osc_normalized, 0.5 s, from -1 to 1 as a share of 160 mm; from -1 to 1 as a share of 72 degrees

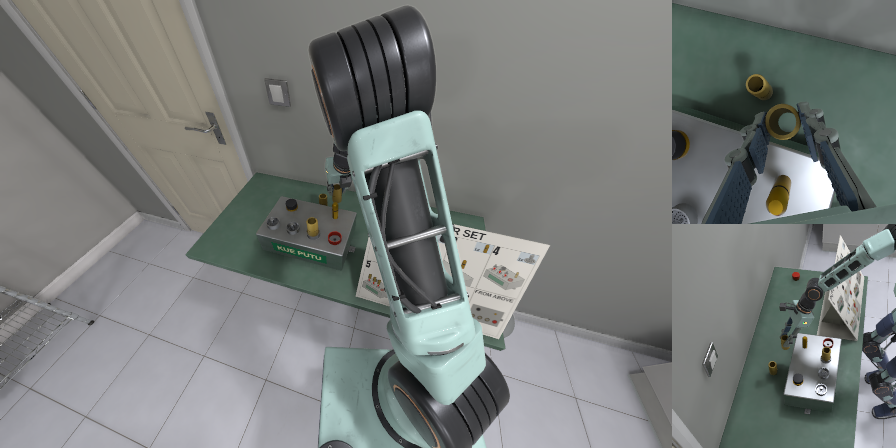R 620 159 163, 43 12 -90, 28 -96 1, 34. Camera -3 138 704, 65 3 -76, 4 -100 0

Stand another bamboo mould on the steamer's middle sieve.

[-0.465, 0.469, 0.313, 0.004, 0.002, 0.117, 0.61]
